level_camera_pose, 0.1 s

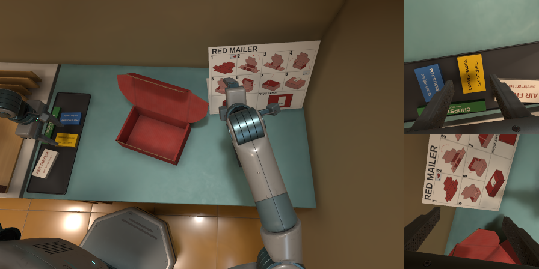R 84 666 365, -4 74 67, 11 67 -74, 115. L -583 871 324, 0 100 0, -7 0 -100, 67. Base. Camera 1759, 0 94 35, 100 0 0
R521667341496574567511567426115 L354718331500600500493500400067 B500500500

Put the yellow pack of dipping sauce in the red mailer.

L354719331500600500493500400067
